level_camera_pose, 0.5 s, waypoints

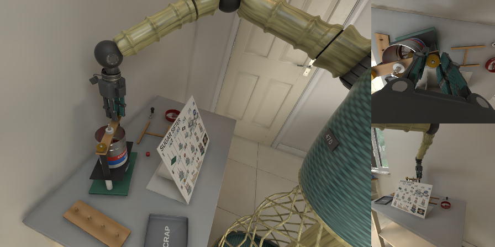R -221 453 603, 0 100 0, 50 1 87, 29. Base. Camera 720, 8 61 79, 99 -14 0
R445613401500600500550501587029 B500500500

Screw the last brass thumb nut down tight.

R445613401499600500574501567020
